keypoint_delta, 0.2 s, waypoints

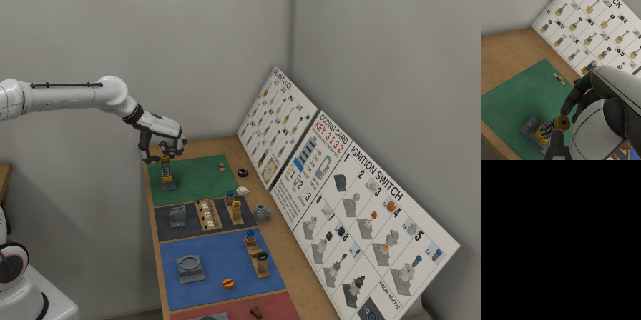R -244 714 1275, 2 100 0, 89 -2 46, 16, tips 25 40 155, 25 93 156, 9 62 105, -14 58 91, -30 55 83. Base. Camera 800, -1 49 87, 100 1 0

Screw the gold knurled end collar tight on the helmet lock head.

R500499497503500496501498515t499500500i500499500m500500500r500500502l500500500 B500500500
